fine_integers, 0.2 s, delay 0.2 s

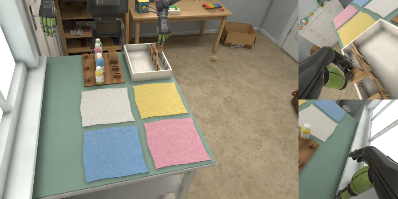R 500 -297 1062, 0 0 -100, 100 0 0, 96, tips 15 -12 123, 21 106 124, 4 106 125, -13 107 122, -28 104 102. L 467 294 935, 6 -3 -100, -100 0 -6, 0, tips 16 -39 124, 24 -54 125, 5 -54 125, -10 -43 56, -22 -42 51. Base. Camera 1691 -54 1682, -69 18 -70, 18 98 7
49984,-29701,106195,-22188,-22208,17,9600,1492,-1206,12305,2112,10565,12424,394,10632,12532,-1256,10668,12163,-2816,10435,10223,46681,29400,93512,-22063,21993,-974,0,1550,-3900,12366,2393,-5412,12505,532,-5363,12515,-1003,-4325,5569,-2206,-4183,5061,0,0,0

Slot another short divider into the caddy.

49999,-29718,106184,-22181,-22200,-1,9600,1492,-1200,12307,2113,10562,12425,393,10631,12533,-1256,10666,12164,-2816,10434,10224,46749,29148,92986,-22063,22059,-1078,0,1896,-6803,10962,1982,-3872,11757,502,-3956,11757,-1032,-4263,5594,-2142,-4183,5139,2,1,-1
